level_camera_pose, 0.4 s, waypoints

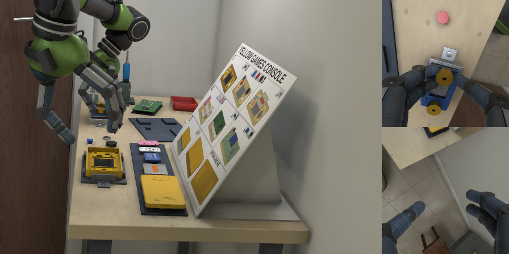R -126 254 890, 45 89 1, 87 -44 -22, 59, tips 0 -38 145, 12 38 147, -12 38 147. L -202 399 1603, 1 100 1, -94 1 -33, 20, tips 0 20 144, 12 -17 146, -12 -17 146. Base. Camera 443, 2 26 97, 100 -9 0
R469564472545589501587456478059t500500500i500500500m500500500 L450600651501600501406501467020t500500500i500500500m500500500 B500500500

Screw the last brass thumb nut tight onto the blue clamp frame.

Ri500501500m500501500 L449600650500600500482500402019t500499500i500499500m500501500
